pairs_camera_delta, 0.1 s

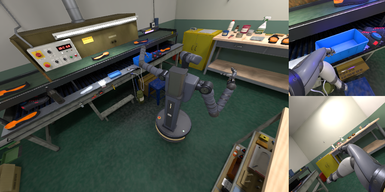R 919 -276 1074, -17 -66 73, 87 -45 -20, 96, tips 15 -12 123, 21 106 124, 4 106 125, -13 107 122, -28 104 102. L 19 -659 1612, 47 46 76, 63 42 -65, 96, tips 15 18 120, 21 -112 120, 4 -112 122, -13 -114 118, -28 -111 98. Base. Camera 1592, -10 -71 -70

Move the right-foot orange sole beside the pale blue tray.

R: position x=+1 y=+0 z=+2 rotation rx=-0.1 ry=-0.1 rz=+0.1 | L: position x=+1 y=+0 z=+2 rotation rx=-0.1 ry=-0.1 rz=+0.1 thumb thumb_x=+0 thumb_y=+0 thumb_z=+0 index index_x=+0 index_y=+0 index_z=+0 middle middle_x=+0 middle_y=+1 middle_z=+0 little little_x=+0 little_y=-1 little_z=+0 | base forward=+18 left=+0 turn_left=+0.1
